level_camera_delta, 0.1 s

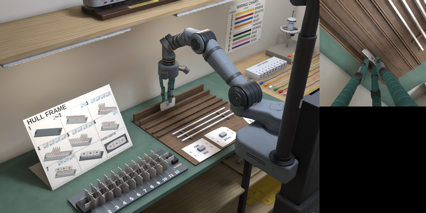R 47 1033 1747, -1 100 0, 65 1 -76, 25. Base. Camera 1125, 0 53 85, 100 -1 0

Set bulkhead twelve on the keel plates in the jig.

R500513501500500500500 B500500500
